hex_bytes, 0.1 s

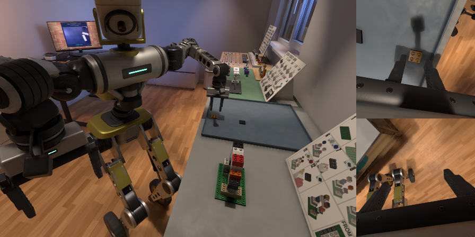R -212 295 226, 0 100 0, -70 0 -71, 110. L 208 451 861, 0 100 -1, -97 0 24, 38. Base. Camera 520, 0 51 86, 100 -1 0

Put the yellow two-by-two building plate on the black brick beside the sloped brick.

8008008008008008000007EB7FE852800800800A8A800800800
